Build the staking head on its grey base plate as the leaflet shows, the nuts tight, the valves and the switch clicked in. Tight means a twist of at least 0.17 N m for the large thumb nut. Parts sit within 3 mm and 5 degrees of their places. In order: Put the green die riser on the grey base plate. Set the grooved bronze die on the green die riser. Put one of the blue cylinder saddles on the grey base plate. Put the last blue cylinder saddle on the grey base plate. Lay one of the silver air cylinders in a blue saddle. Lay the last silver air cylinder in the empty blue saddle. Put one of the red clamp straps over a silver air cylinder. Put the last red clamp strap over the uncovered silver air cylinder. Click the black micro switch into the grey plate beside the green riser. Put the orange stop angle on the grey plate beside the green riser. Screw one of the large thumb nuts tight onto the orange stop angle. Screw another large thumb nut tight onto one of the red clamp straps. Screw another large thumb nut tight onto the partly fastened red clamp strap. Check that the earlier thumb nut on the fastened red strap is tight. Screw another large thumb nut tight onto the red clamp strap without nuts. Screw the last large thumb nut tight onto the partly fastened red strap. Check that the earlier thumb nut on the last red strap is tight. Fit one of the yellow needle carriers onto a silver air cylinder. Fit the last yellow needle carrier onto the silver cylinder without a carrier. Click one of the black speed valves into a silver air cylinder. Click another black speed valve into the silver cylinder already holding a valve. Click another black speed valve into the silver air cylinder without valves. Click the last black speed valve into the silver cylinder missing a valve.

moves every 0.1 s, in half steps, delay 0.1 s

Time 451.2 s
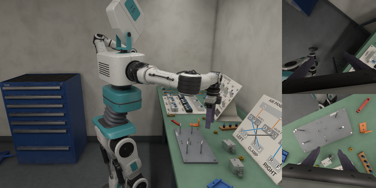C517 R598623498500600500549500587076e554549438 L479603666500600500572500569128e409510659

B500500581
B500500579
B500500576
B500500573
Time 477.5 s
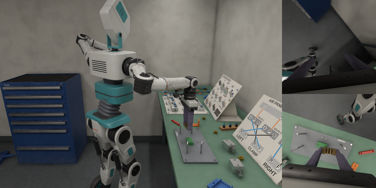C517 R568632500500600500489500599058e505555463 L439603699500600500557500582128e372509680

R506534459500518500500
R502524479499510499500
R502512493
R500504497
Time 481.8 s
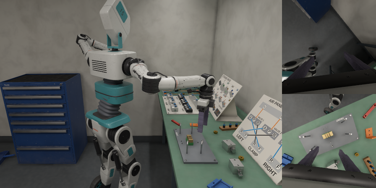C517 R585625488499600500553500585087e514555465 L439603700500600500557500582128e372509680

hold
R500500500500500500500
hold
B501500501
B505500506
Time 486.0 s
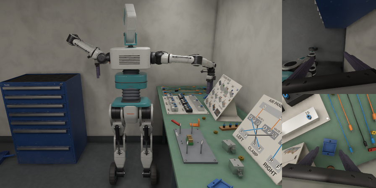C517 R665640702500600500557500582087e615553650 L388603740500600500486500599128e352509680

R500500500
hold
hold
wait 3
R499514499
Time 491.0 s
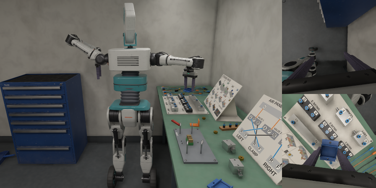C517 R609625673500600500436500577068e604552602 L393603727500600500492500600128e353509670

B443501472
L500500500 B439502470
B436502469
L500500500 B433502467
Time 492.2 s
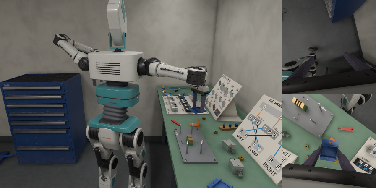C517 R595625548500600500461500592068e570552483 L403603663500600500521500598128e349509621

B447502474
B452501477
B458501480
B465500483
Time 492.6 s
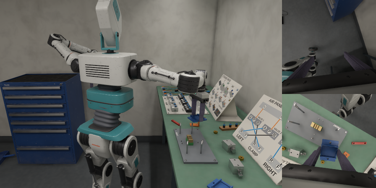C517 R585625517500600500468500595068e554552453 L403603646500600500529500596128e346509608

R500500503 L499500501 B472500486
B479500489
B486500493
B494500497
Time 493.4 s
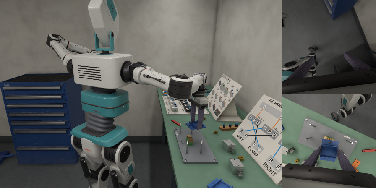C517 R578625494500600500477500597068e541552432 L407603639500600500537500593128e345509603

R500498497 L503500500 B500500439
B499500438
B499500443
B500500454
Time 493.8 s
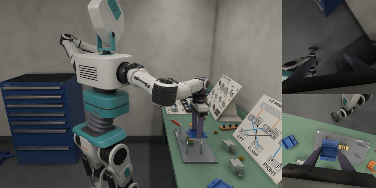C517 R571625469500600500495500600068e524552415 L431603643500600500553500585128e362509618

B500500470
B500500488
R500498503 L497500500
hold
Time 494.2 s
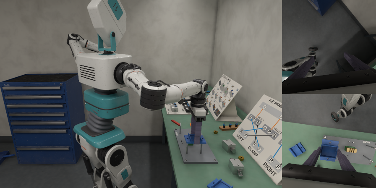C517 R567625459500600500503500600068e513552407 L440603643500600500560500580128e373509626

hold
hold
R508500512
R513504523500498500500
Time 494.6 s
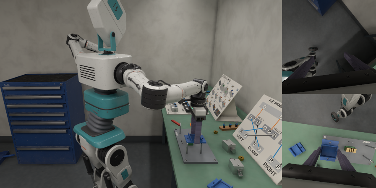C517 R568625460500600500502500600068e514552408 L440603643500600500560500580128e372509625

R513508523
R511508517
hold
R501500501
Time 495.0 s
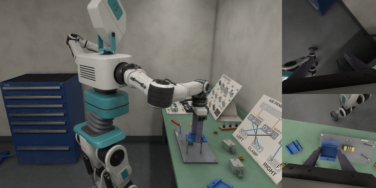C517 R570627465500600500501500600068e520551410 L440603643500600500560500580128e372509625

hold
hold
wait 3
R497502508
R494506514
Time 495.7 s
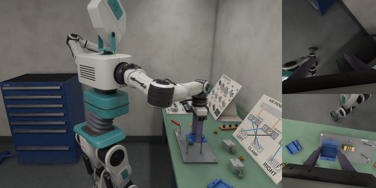C517 R570627465500600500502500600068e520551410 L440603643500600500560500580128e372509625

R493514510
R497518503
R500516500501498499500
R500512500
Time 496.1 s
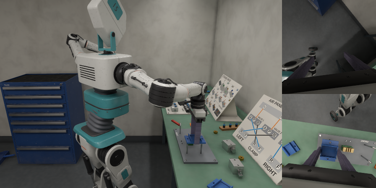C517 R569630467500600500501500600068e521551410 L440603643500600500560500580128e372509625

R500506500
hold
hold
R500514500
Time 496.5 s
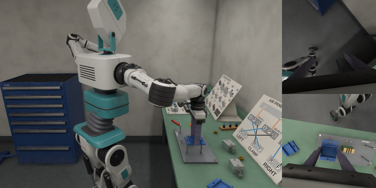C517 R569631466500600500501500600068e521551410 L440603643500600500560500580128e372509625

R500532500e506504503
R500544500e511504506
R501548501e515500508
R500550500e515500508
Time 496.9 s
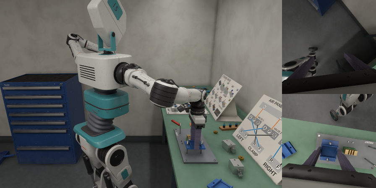C517 R569639467500600500501500600068e522551411 L440603643500600500560500580128e372509625

R499546501e515500508
R500534500e512502507
R500522500
R500510500
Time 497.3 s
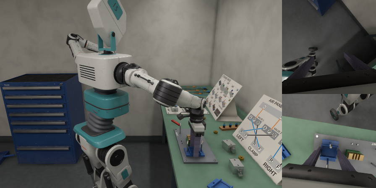C517 R569648467500600500501500600068e526551412 L440603643500600500560500580128e372509625

hold
R499500501500500500500
hold
R500502500500500500510
R500502500500500500508
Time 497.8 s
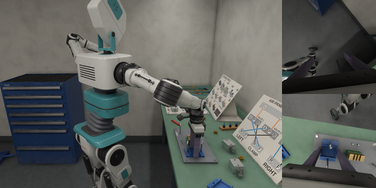C517 R569649467500600500501500600068e526551413 L440603643500600500560500580128e372509625

hold
hold
hold
hold
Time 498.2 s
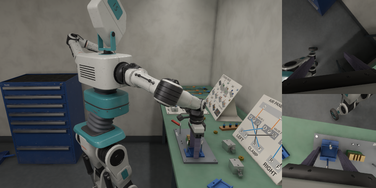C517 R569649467500600500501500600076e527551413 L440603643500600500560500580128e372509625

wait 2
R500480500
R500456497500502500500
R502430487500506500500
R507414472500512500510e460504483
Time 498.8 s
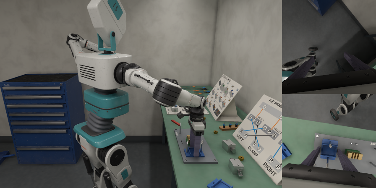C517 R569646467500600500501500600076e525551412 L440603643500600500560500580128e372509625

R512424445500524500500e450510481
R518448420500536500500
R523482402499544501500
R525508392499548501500e464504490
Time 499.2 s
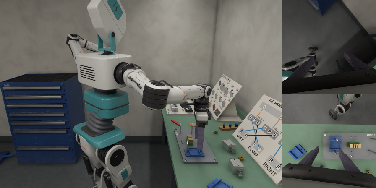C517 R572629455501600500519499598086e514552408 L440603643500600500560500580128e372509625

R525520389500550500500e469510493
R525522389500550500500e483506497
R526522390500548500500e493502498
R525524395499546499500e500504500
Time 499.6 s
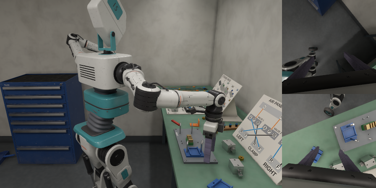C517 R577632431500600501553499585086e508553406 L440603643500600500560500580128e372509625

R520524410497540500500e504508502
R518526428497530500500
R511524454499520499500
R506520475499512499500
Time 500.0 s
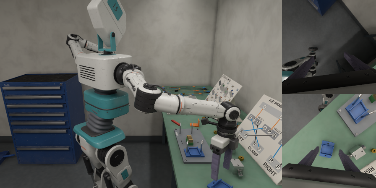C517 R582637411500600501576500565086e509554406 L440603643500600500560500580128e372509625

hold
R501504499
hold
R500500500
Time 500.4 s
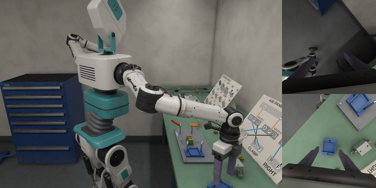C517 R583640408500600500580500560086e510555407 L440603643500600500560500580128e372509625

hold
hold
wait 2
R500514500
R500530500
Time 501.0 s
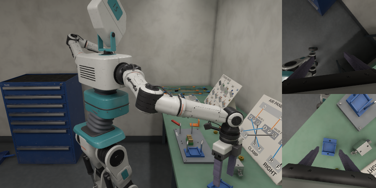C517 R583640408500600500580500561086e510555407 L440603643500600500560500580128e372509625

R500542500
R500546500e510518505
R501538501
R501526501
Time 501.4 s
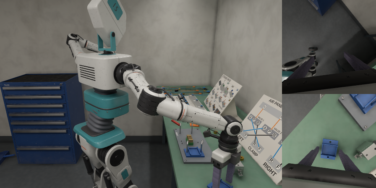C517 R583650408500600500580500561086e512557407 L440603643500600500560500580128e372509625

R500512500
hold
R499500499
R499500499500500500470
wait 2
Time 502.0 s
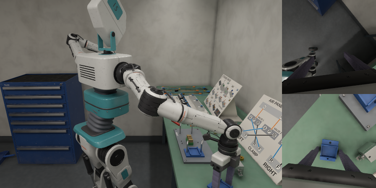C517 R583652408500600500579500561086e512558408 L440603643500600500560500580128e372509625

hold
hold
hold
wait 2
R500480503
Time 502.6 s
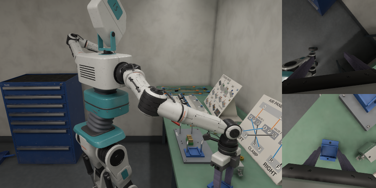C517 R583652408500600500579500561068e512558408 L440603643500600500560500580128e372509625

R498460513500498500500
R494446541500490500500
R492438573500482500500e487488495
R490442597500478500500e499492499
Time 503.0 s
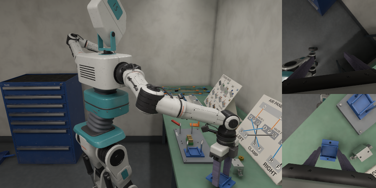C517 R582643414501600500576500565068e510555407 L440603643500600500560500580128e372509625

R488452607501474501500e510492502
R486458611501474501500e517490503
R485460613501474501500e525494506
R486464614501474501500e538496511
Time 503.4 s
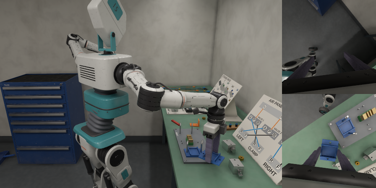C517 R579632437500600499563500578068e511553407 L440603643500600500560500580128e372509625

R489470614501474501500e546498514
R488480616501472501500e559498522
R488486618503472500500e564496528
R486492620501472499500e572494536
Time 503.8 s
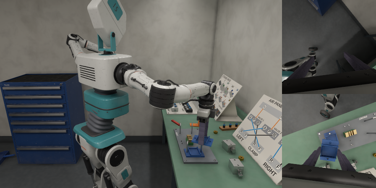C517 R576627463500600499545501589068e521552410 L440603643500600500560500580128e372509625

R488492618500472500500e579490544
R486492617501472501500e582490555
R485492618501472501500e581490564
R486490617501472499500
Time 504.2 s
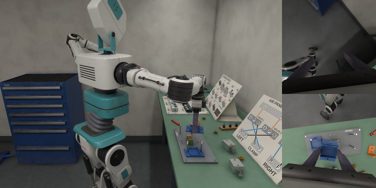C517 R573625489500600499525501597068e539551420 L440603643500600500560500580128e372509625

R488490613501474499500
R488498601501478501500
R490504583501480501500
R494510555503486500500
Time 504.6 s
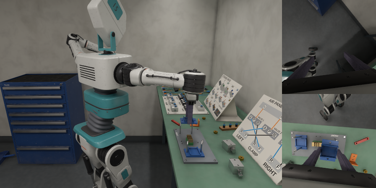C517 R571624513500600499506501600068e555548438 L440603643500600500560500580128e372509625

R496512531501492499500
R500508511
hold
hold
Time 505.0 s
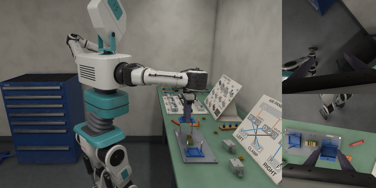C517 R570627519500600500501500600068e560548446 L440603643500600500560500580128e372509625

hold
hold
R500500500
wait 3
R500510503
R500522503
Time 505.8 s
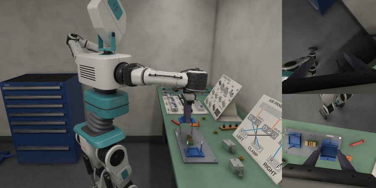C517 R570627519500600500501500600068e560548445 L440603643500600500560500580128e372509625

R501522501
R501516499
R500508500
hold
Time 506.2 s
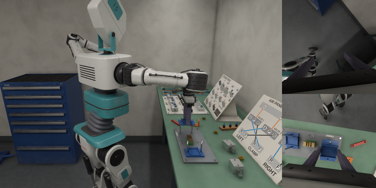C517 R570631519500600500501500600068e560549446 L440603643500600500560500580128e372509625

hold
hold
R500514500
R500532500
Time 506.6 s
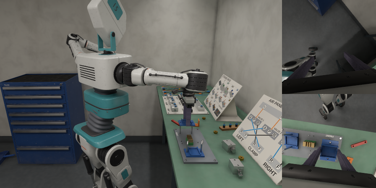C517 R570632519500600500501500600068e560549446 L440603643500600500560500580128e372509625

R500544500
R500548500
R500550500
R500546500
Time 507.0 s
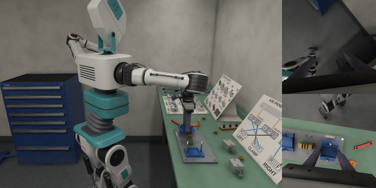C517 R570642519500600500501500600068e561551448 L440603643500600500560500580128e372509625

R500534500
R500522500e504498507
R500512500
hold
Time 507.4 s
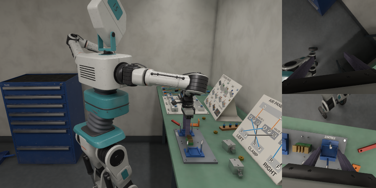C517 R570649519500600500501500600068e562553450 L440603643500600500560500580128e372509625

hold
R500502500500500500510
R500502500500500500508
hold
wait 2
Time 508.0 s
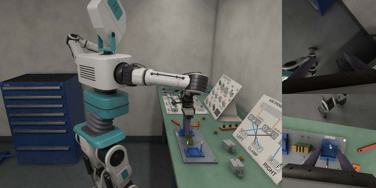C517 R570649519500600500501500600074e562553450 L440603643500600500560500580128e372509625

hold
hold
hold
R500480500
R500458497500502500500
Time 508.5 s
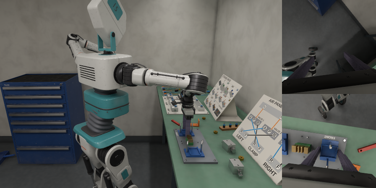C517 R570649519500600500501500600076e562553450 L440603643500600500560500580128e372509625

R506430489500508500500
R512412475500514500486
R524420450500528500500
R536444428499542501500
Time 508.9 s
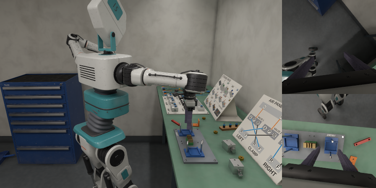C517 R572633515501600501509499600076e559550444 L440603643500600500560500580128e372509625

R545472411499554501500
R551494400499560501500
R553504396500562500500
R556504396499562499500
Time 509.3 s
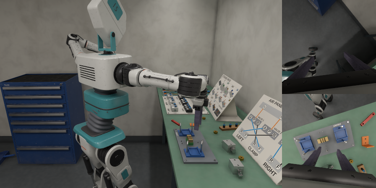C517 R582628495499600500549500587062e549549430 L440603643500600500560500580128e372509625

R556504396499560499500
R553504396499560499500
R553504396500562500500
R554506397500562500500e482508487 Le500498500
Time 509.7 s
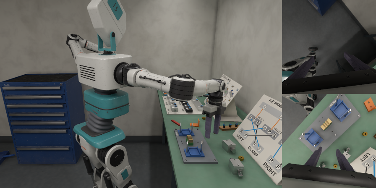C517 R594628472500600500583500555062e540550422 L440603643500600500560500580128e372509625

R553510398497560500500
R550510404499556499500
R542512416499548499500
R535516435499538499500
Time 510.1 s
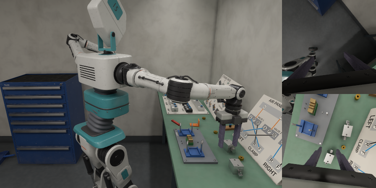C517 R606630450500600501599500513062e538551420 L440603643500600500560500580128e372509625

R524518458499526499500
R512518478499514499500
R505510490
hold
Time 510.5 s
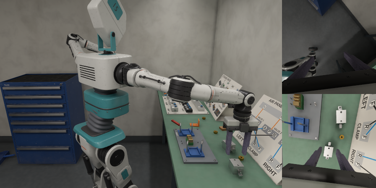C517 R610634441500600500600500496062e539550421 L440603643500600500560500580128e372509625

hold
hold
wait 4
R500520500500502500500
R500540500
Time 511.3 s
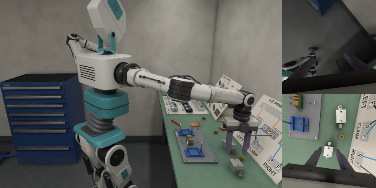C517 R610634441500600500600500496062e539550421 L440603643500600500560500580128e372509625

R500552500
R500554500
R499546501
R499532499
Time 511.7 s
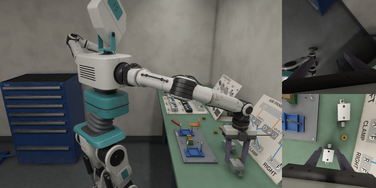C517 R610646442500600500600500496062e542550423 L440603643500600500560500580128e372509625

R500516500
hold
hold
R500500500500500500470
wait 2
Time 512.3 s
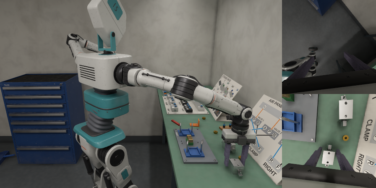C517 R610649441500600500600500496062e543550424 L440603643500600500560500580128e372509625

hold
hold
hold
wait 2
R500480500500504500500
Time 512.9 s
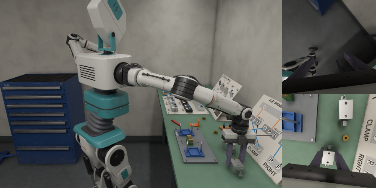C517 R610649441500600500600500496044e543550424 L440603643500600500560500580128e372509625

R496460501500512500500
R481448509500538500500e472504479
R468444516500568500500e466506472
R463450521500584500500e464504473
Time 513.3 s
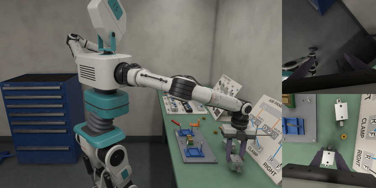C517 R608642442500600500598500482044e540550421 L440603643500600500560500580128e372509625

R460460521500590500500
R457468521499592501500
R455472520500594503500
R460472521501594501500e472506485
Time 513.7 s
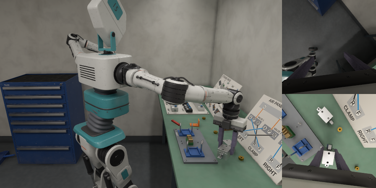C517 R599633447500600500566499425044e532551416 L440603643500600500560500580128e372509625

R460472521500594500500
R458470523500592500500
R457472521500592503500
R457478521501594501500e482504492
